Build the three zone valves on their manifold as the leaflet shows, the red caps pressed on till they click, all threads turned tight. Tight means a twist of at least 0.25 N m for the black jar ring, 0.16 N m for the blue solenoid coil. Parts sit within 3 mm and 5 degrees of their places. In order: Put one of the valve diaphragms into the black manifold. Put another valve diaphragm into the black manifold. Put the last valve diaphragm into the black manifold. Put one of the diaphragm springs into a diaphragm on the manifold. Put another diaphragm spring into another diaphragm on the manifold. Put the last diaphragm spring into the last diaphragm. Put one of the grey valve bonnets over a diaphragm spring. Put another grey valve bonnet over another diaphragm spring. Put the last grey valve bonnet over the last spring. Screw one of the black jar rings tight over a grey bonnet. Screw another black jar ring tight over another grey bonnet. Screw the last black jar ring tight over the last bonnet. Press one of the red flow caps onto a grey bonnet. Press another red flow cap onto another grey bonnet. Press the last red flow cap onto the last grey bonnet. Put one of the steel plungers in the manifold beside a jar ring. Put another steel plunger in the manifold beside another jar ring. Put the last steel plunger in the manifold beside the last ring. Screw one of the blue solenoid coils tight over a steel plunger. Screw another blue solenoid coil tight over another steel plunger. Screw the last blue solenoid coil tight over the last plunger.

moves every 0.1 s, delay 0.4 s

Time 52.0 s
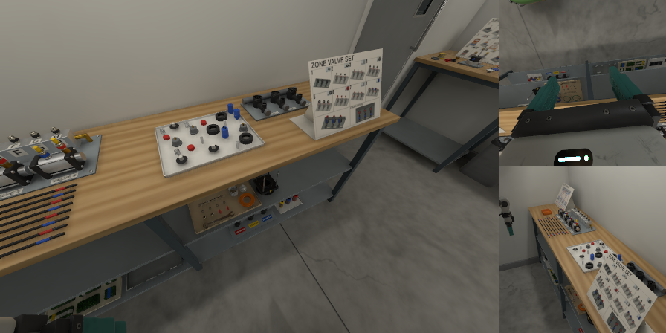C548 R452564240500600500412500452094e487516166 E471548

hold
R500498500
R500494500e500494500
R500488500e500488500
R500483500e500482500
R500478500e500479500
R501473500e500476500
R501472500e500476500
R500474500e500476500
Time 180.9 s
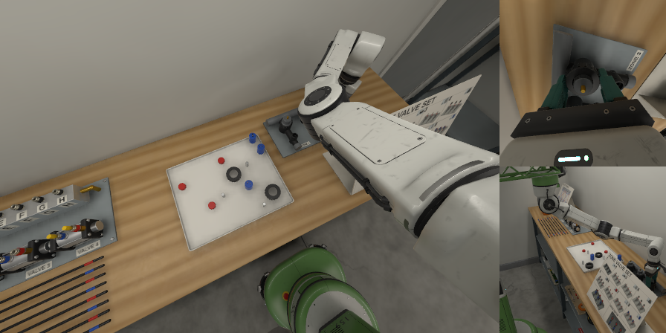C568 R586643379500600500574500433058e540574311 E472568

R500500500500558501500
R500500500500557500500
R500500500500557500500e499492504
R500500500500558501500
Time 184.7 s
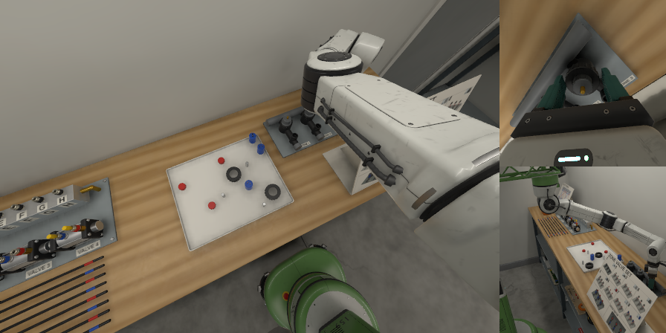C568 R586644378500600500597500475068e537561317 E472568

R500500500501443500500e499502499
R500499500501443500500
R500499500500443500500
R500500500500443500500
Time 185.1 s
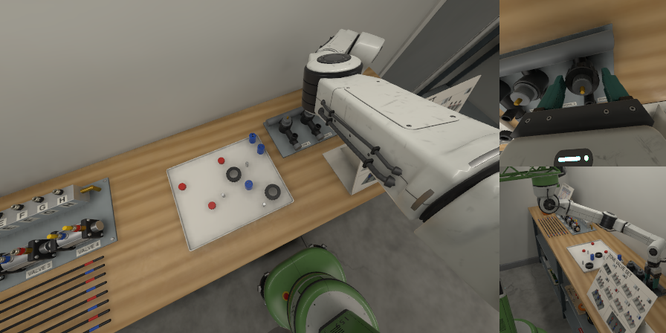C568 R587644378500600500589500546068e537562317 E472568

R500500499500443500500e500503499
R500499500500443500500
R499499500500446500500
R500500500500465500500
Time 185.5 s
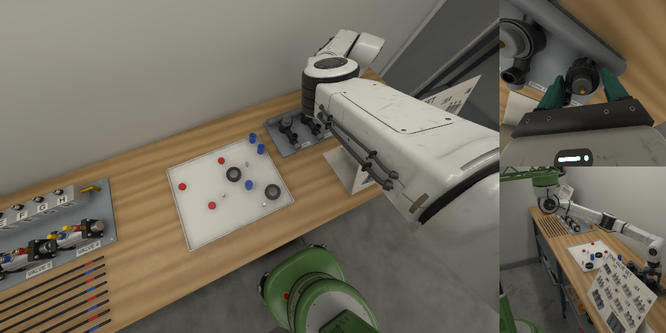C568 R587644379500600500527500596068e537563316 E472568

hold
hold
R500500499500500500495
hold
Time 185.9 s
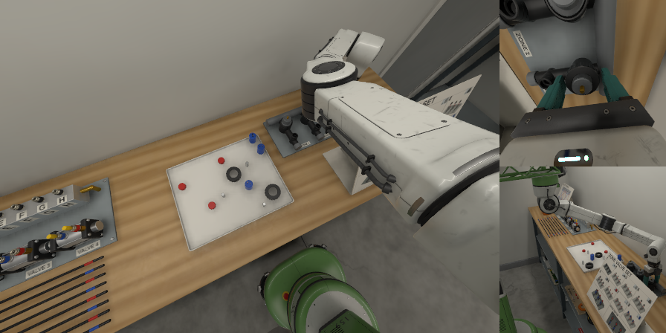C568 R586644379500600500449500586068e537565315 E472568

R500500500500500500495
hold
hold
R500499500500500500495
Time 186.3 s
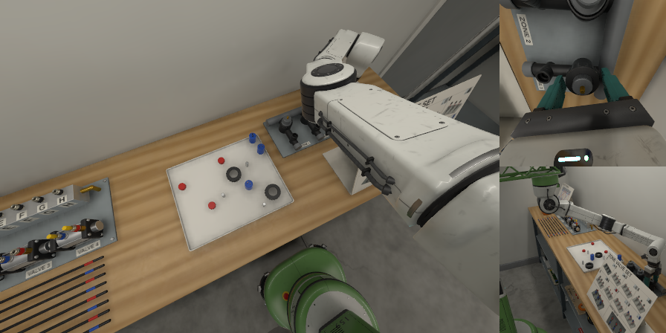C568 R586644378500600500439500579068e537565315 E472568

hold
R500499500500500500495
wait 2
R500500500500500500495
hold
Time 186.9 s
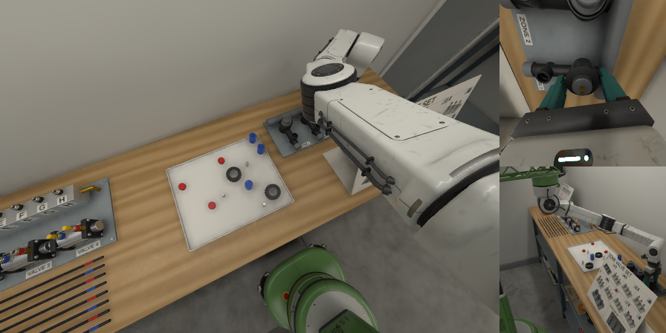C568 R586644379500600500439500579063e537565315 E472568

R500500500500500500495
hold
R500500500500500500504
hold
hold
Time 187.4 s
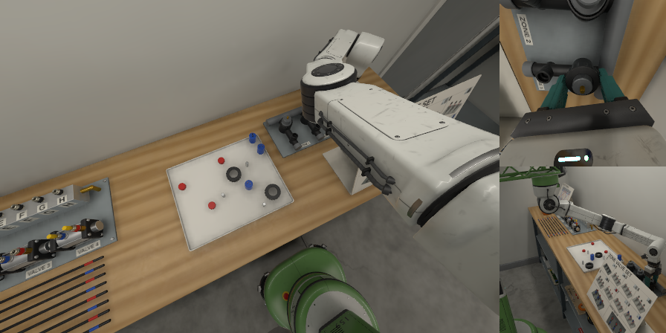C568 R586644379500600500439500579059e537565315 E472568

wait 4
R500500500500523500500
R500500500500545500500e498495501
R500500500500555500500
R500500500500556500500
R500500500500557500500e499495502
R500500500500556500500
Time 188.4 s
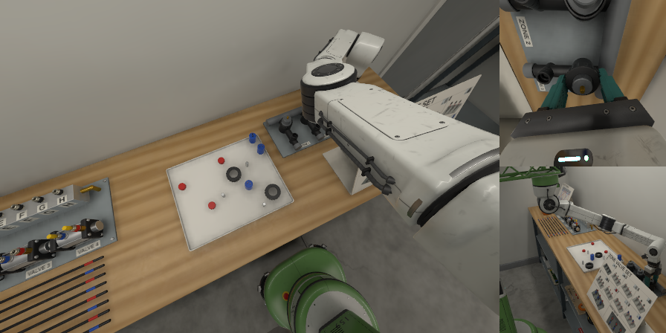C568 R586644379500600500448500586059e537565315 E472568

R500500500500556500500
R500500500500554500500
R500500500500544500500
R500500500500534500500e501495503
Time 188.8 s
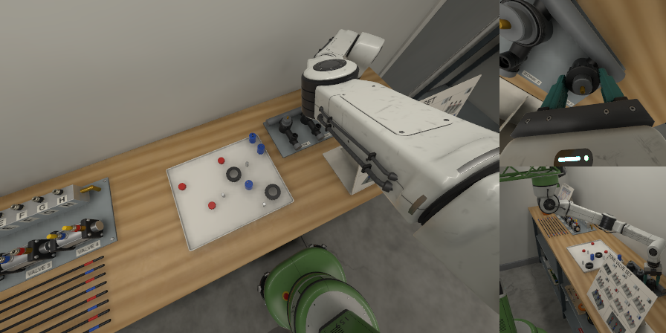C568 R587644379500600500526500597059e537563316 E472568

R500500500500529500500
R500500500500528500500
R501500500500527500500
R501499500500526500500
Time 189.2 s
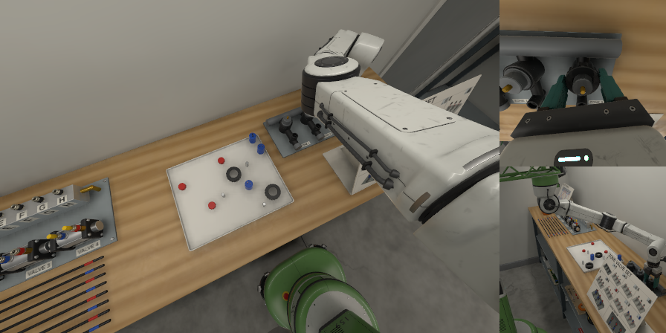C568 R586644378500600500584500554059e537563317 E472568

R501499499500518500500
hold
hold
hold
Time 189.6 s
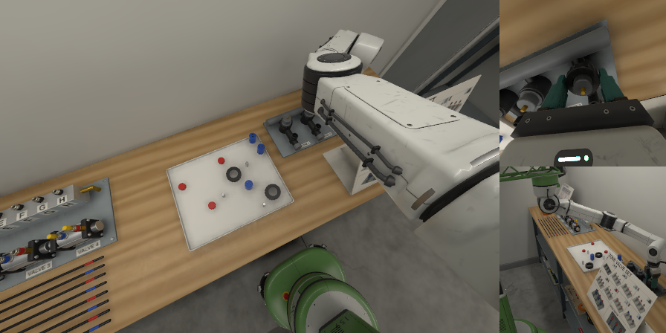C568 R586644379500600500598500518059e537561317 E472568

R500500500500501500511
hold
hold
hold
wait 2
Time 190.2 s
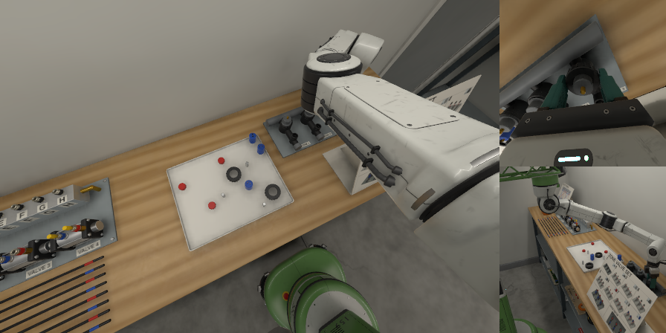C568 R586644379500600500600500503059e537561317 E472568

R500489500500500500503
R500472500
R493464493500497500500
R480472481500491500500e462488494
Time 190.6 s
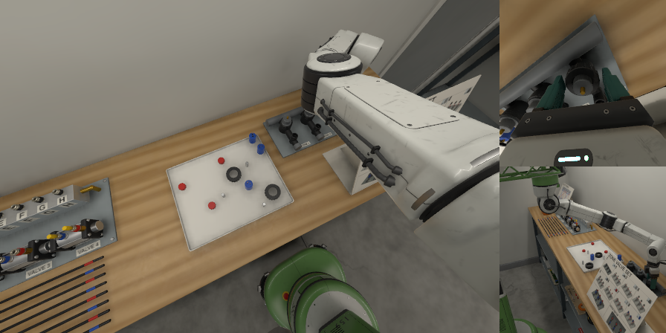C568 R586644379500600500600500503070e537561317 E472568

R468485469499485500500
R461493462499482500500
R458499459499482500500
R457500459500481500500e449506467
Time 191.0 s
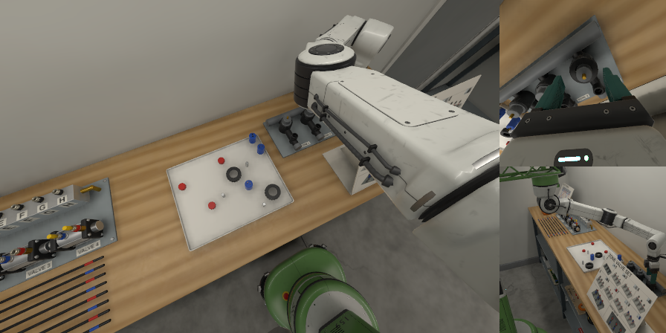C568 R585634377500600501600500506073e532558318 E472568

R457501458499481500500e452505464
R458501457499481500500e456505461
R460501455499481500500
R462500454499481500500
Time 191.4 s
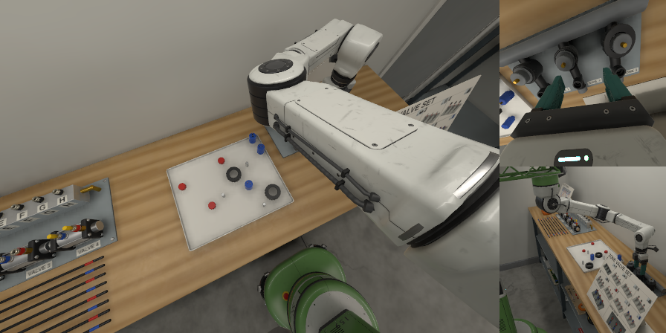C568 R571631364500600500596500527073e510558309 E472568

R465500452499481500500
R468500450499481500500
R471501448499481500500
R473501447499481500500
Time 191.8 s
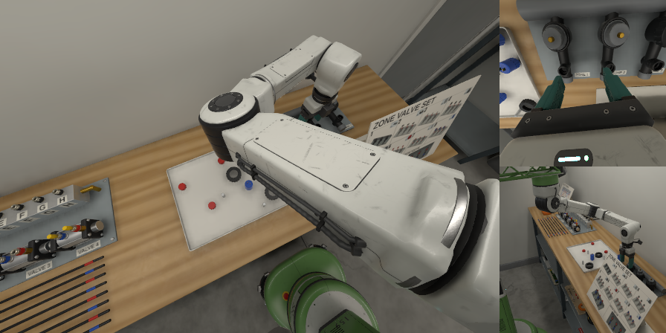C568 R551631344501600501584499555073e491560292 E472568

R475501446499481500500e479501444
R475500446499481500500
R475500446499481501500
R474500447500481501500
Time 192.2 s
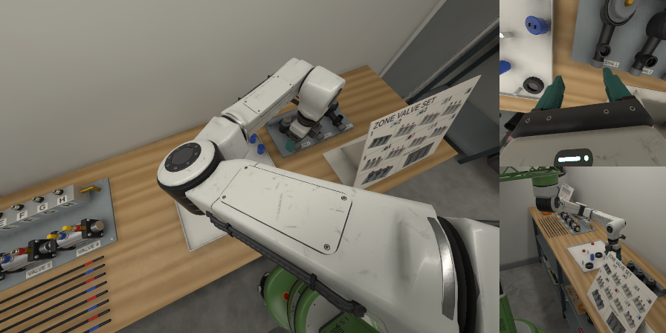C568 R540631326501600501568499573073e478563271 E472568

R475508451500481500500
R478521458499481500500
R485533471499484500500
R493541487499490500500
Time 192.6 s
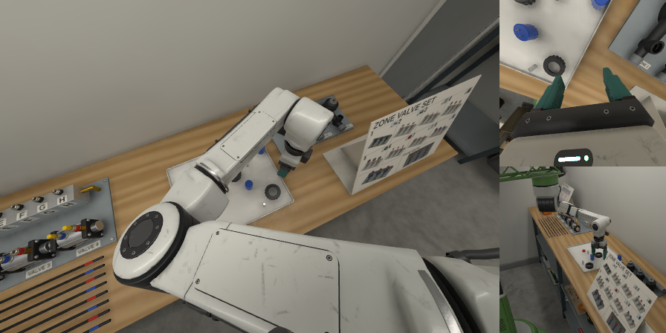C568 R528631301500600500543500590073e470563246 E472568

R498534497500495500500
R501517500500498500500
hold
R500500500
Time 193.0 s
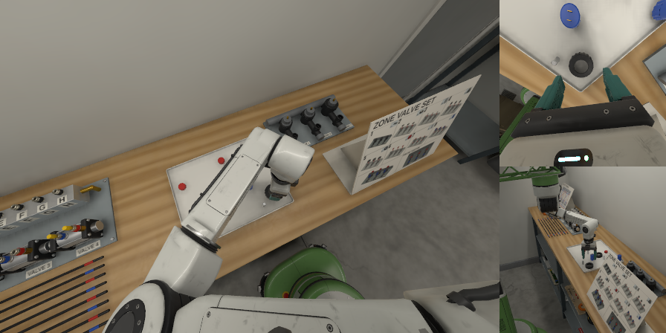C568 R519641286500600500519500598073e470565222 E472568

R500500500
R500501500
R500508500500497500500
R500516500500494500500
R500518500500495500500e508513496
R500515500
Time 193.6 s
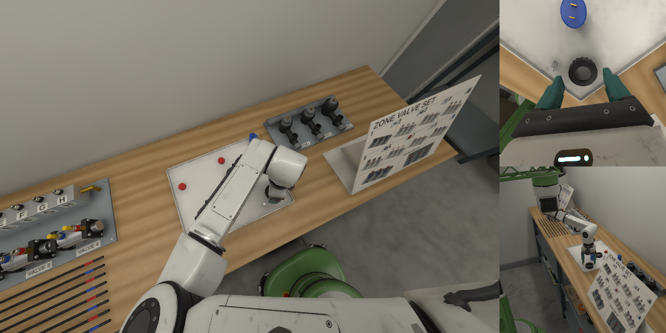C568 R519648286500600500517500599073e473569221 E472568

R500509500
R500503500
hold
R500500500500500500460
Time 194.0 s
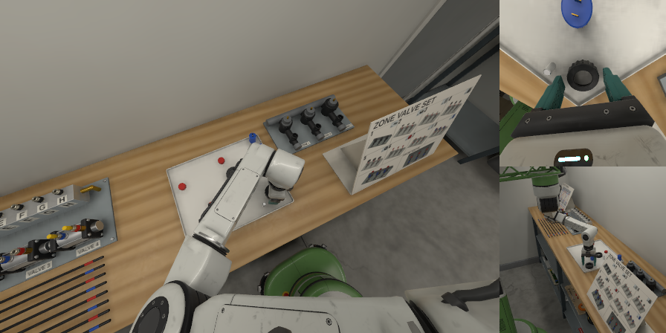C568 R519653286500600500511500599073e475572220 E472568

R500500500500500500460
R500500500500500500460
hold
R500499500500500500460
R501499500500500500490
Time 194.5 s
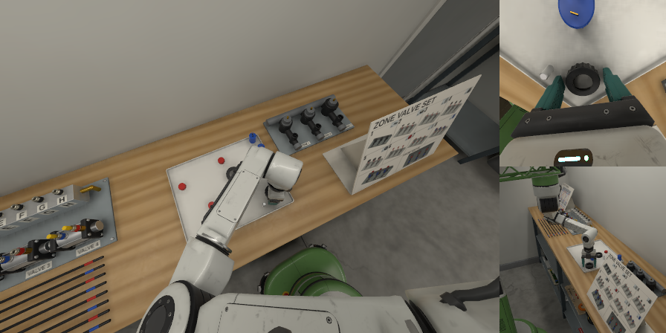C568 R519656286500600500511500599073e476573220 E472568

R500498500500500500490
R500491500500500500490
R500481500
R500473500
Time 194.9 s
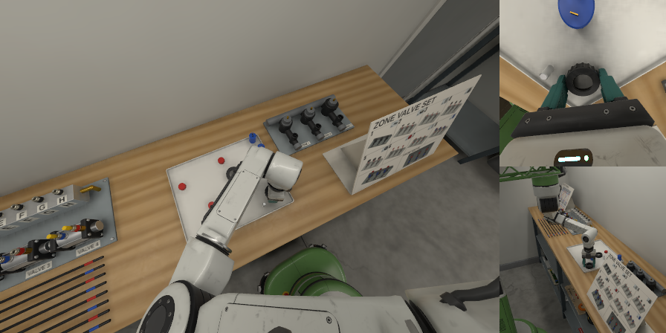C568 R519656286500600500511500599058e476573220 E472568

R500470500
R501470500
R500473500
R500484500
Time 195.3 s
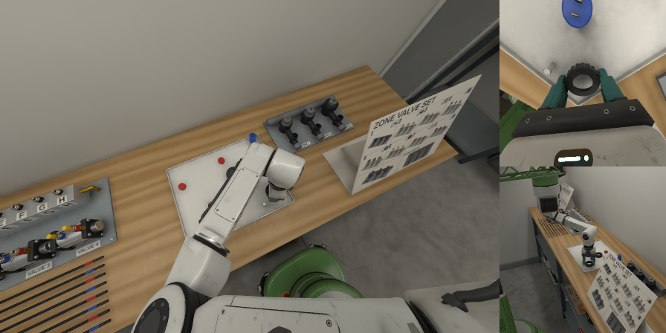C568 R519651286500600500511500599058e475572220 E472568

R500494499
hold
hold
hold
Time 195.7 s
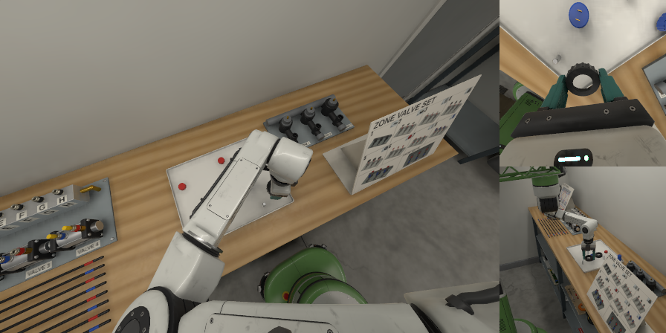C568 R519639286500600500511500599058e472566220 E472568

R506489512500497500500
R512479525500493500500e502511527
R519480536500488500500
R522488542500484500500
R524494546500482500500
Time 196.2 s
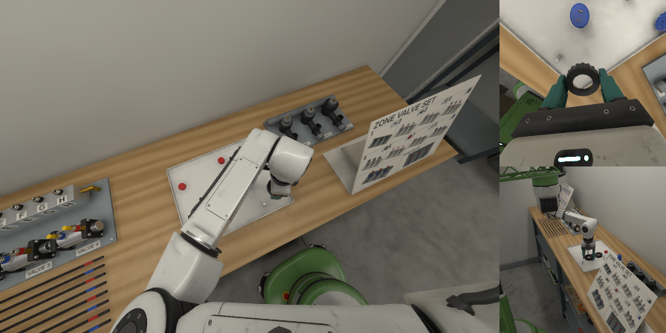C568 R519638286500600500511500599058e471566220 E472568

R524497547500482500500
R524498547501482500500
R524498546501482501500
R524499546501481501500
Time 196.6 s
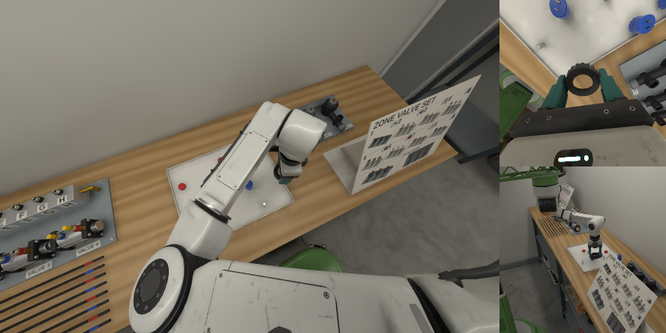C568 R526631299500600500495500600058e474572235 E472568

R524500547501481500500
R523500547501482500500
R524499547501482500500
R524499547501482500500
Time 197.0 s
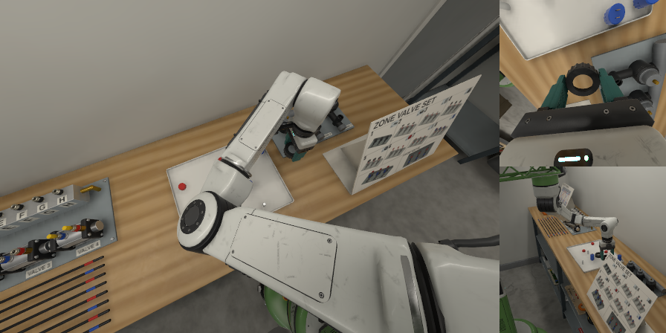C568 R536630319500600499469501595058e483580257 E472568

R523500547501482500500
R523500547501482500500e528491540
R523499547501482500500e529488538
R521499544502483500500e529488534
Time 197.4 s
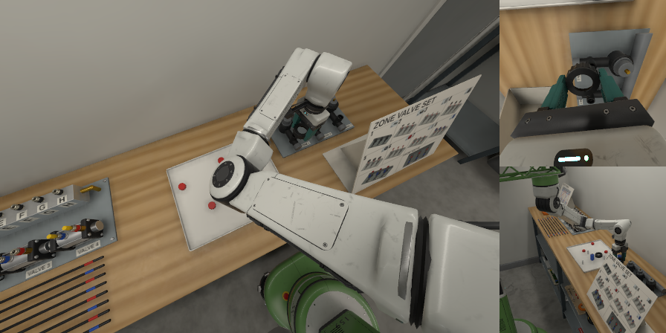C568 R546630338500600499444501583058e494582275 E472568

R518499537502486500500e526489528
R510499522501491500500
R503499509
hold
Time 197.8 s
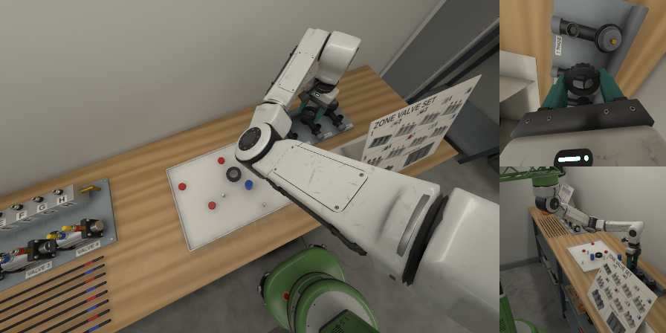C568 R556630357500600499425501566058e507579292 E472568

hold
hold
R499506500
R499513500
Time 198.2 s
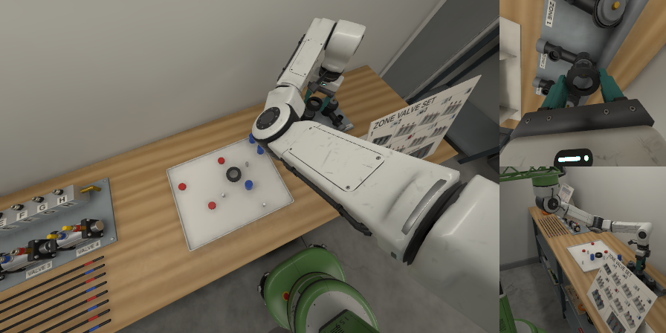C568 R562631367500600499416501554058e514576300 E472568

R499517500
R499516500501500501500
R500516500
R500516500
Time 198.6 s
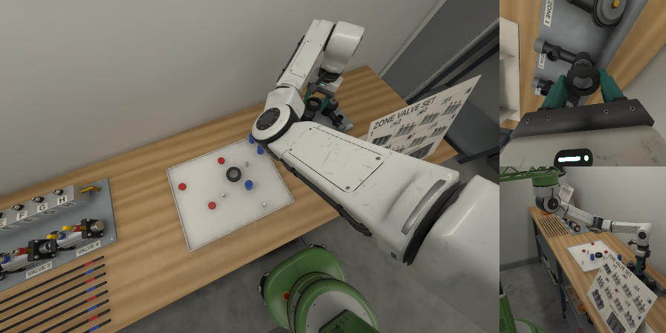C568 R561632367501600500416501555058e514577300 E472568

R500513500
R500508500
R500504500
hold
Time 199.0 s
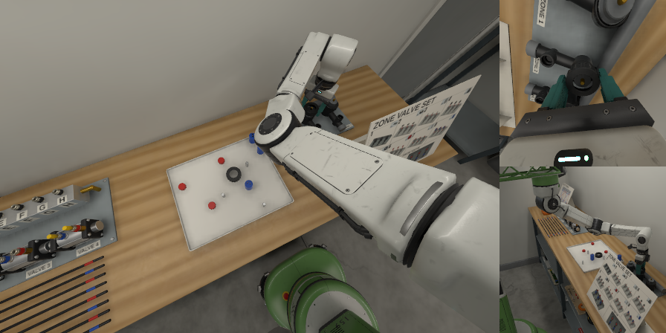C568 R561639367500600500416500555058e515579298 E472568

hold
R500501501500522500500
R500501501500545500500
R500501501500555500500e492487506
R500501501500556500500
